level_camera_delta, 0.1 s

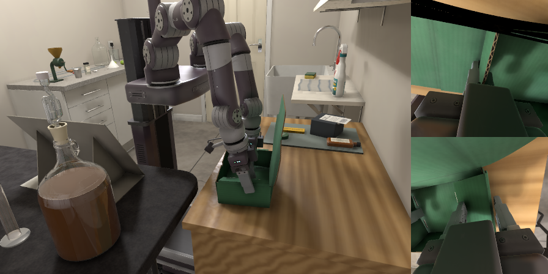R 108 444 678, 29 96 4, -23 11 -97, 55. L 142 504 890, 0 100 0, -22 0 -98, 6. Base. Camera 519, -2 40 92, 100 5 0

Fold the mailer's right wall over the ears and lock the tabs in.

R501510500489500496499 L500507500500500500498
